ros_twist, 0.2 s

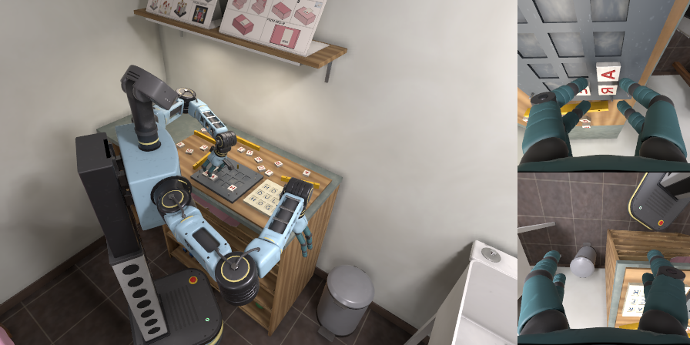R 392 -343 163, 0 0 -100, -50 86 0, 112, tips 19 -66 131, 19 66 131, -19 66 131, -19 -66 131. L 317 213 70, -19 36 -91, -91 -42 3, 41, tips 19 28 131, 19 -29 131, -19 -27 131, -19 28 131. Base. Camera -15 -844 967, 37 68 -64, 90 -44 5

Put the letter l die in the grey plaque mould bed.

right_twist: {linear: {x: 0.000, y: 0.000, z: 0.000}, angular: {x: 0.00, y: 0.00, z: 0.00}}
right_gripper: {position: 0.112}
right_thumb: {thumb_x: 0.000, thumb_y: 0.000, thumb_z: 0.000}
right_index: {index_x: 0.000, index_y: 0.000, index_z: 0.000}
right_middle: {middle_x: 0.000, middle_y: 0.000, middle_z: 0.000}
right_ring: {ring_x: 0.000, ring_y: 0.000, ring_z: 0.000}
left_twist: {linear: {x: 0.207, y: -0.048, z: 0.061}, angular: {x: -0.09, y: -0.06, z: -0.04}}
left_gripper: {position: 0.040}
left_thumb: {thumb_x: 0.000, thumb_y: 0.000, thumb_z: 0.000}
left_index: {index_x: 0.000, index_y: 0.005, index_z: -0.003}
left_middle: {middle_x: 0.000, middle_y: 0.000, middle_z: 0.000}
left_ring: {ring_x: 0.000, ring_y: 0.000, ring_z: 0.000}
cmd_vel: {linear: {x: 0.000, y: 0.000}, angular: {z: 0.00}}
